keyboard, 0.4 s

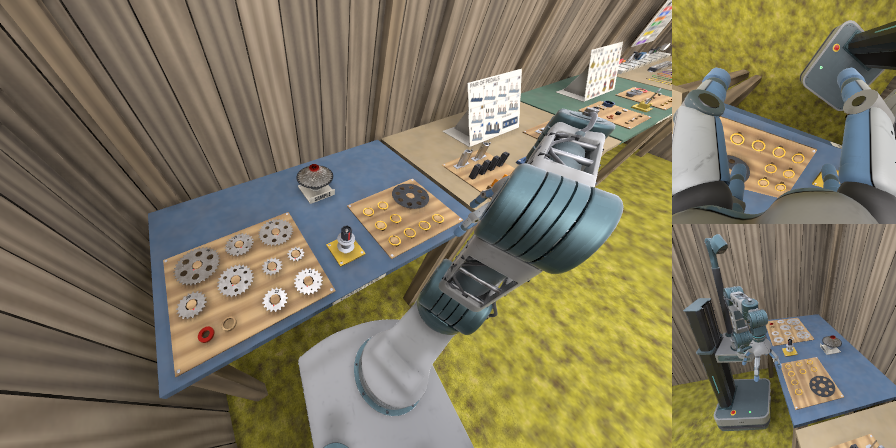R 414 473 388, 0 100 -1, -99 0 -13, 160, tips 0 -93 158, 93 0 158, 0 93 158, -93 0 158. Base. Camera 673, 0 76 65, 100 0 0

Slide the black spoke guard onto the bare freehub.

> a28 f34 w87 e6
